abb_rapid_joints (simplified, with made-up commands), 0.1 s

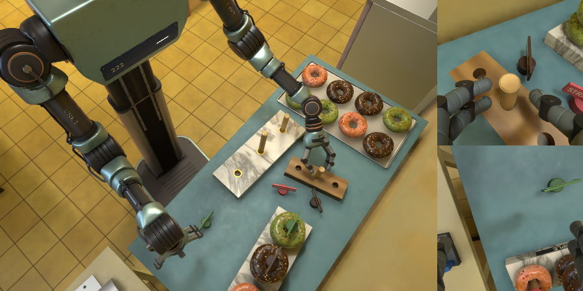R joints 16 -2 92 -2 -108 -90, 500 -228 228, 0 0 -100, 0 100 0, 126, tips 0 -75 146, 12 74 147, -12 74 147. L joints 10 20 56 70 -37 20, 584 339 99, 67 -32 -67, -43 -90 0, 41, tips 0 30 146, 12 -28 147, -12 -28 147. Torso joints 945. Base. Camera 694 -202 1190, -35 26 -90, 65 76 -3
T_ROB_R: MoveAbsJ [16.1,-1.5,91.9,-1.6,-107.9,-90.1], v10, fine, tool0;
T_ROB_R: g_MoveTo 126.1;
T_ROB_R: Set_thumb [0.0,-74.9,145.6];
T_ROB_R: Set_index [11.5,73.6,146.7];
T_ROB_R: Set_middle [-11.5,73.6,146.7];
T_ROB_L: MoveAbsJ [9.7,19.7,56.1,70.1,-36.7,20.4], v10, fine, tool0;
T_ROB_L: g_MoveTo 40.8;
T_ROB_L: Set_thumb [0.0,29.9,145.8];
T_ROB_L: Set_index [11.5,-28.0,146.7];
T_ROB_L: Set_middle [-11.5,-28.1,146.8];
Set_torso [945.0];
Set_base [0.0,0.0,0.0];

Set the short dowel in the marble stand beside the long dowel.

T_ROB_R: MoveAbsJ [15.9,-1.6,92.1,-1.6,-108.0,-90.1], v10, fine, tool0;
T_ROB_L: MoveAbsJ [12.1,18.7,51.9,71.0,-36.0,17.5], v200, fine, tool0;
T_ROB_L: g_MoveTo 28.3;
T_ROB_L: Set_thumb [0.0,19.9,142.8];
T_ROB_L: Set_index [11.5,-20.1,144.7];
T_ROB_L: Set_middle [-11.5,-20.1,144.8];
Set_base [0.0,-0.1,0.0];
